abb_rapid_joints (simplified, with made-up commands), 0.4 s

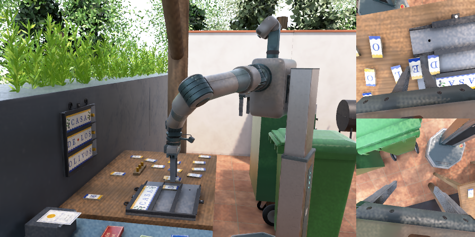R joints 88 88 -92 142 -93 87 -126, 345 -414 1036, 0 0 -100, 0 100 0, 128. L joints 60 86 -99 125 63 -60 71, 342 481 840, 0 0 -100, -43 90 0, 37. Torso joints 799. Base. Camera -401 1556 1367, 55 -82 -18, -83 -56 1
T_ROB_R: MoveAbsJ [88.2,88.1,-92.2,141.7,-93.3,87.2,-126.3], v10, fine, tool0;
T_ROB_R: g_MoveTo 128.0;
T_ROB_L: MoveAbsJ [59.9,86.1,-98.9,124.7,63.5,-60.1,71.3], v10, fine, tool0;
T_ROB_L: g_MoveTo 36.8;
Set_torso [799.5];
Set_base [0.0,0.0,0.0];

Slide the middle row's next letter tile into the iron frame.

T_ROB_L: MoveAbsJ [58.2,87.4,-99.8,122.1,63.5,-56.7,68.8], v60, fine, tool0;
T_ROB_L: g_MoveTo 26.9;
Set_base [-0.1,0.0,0.0];
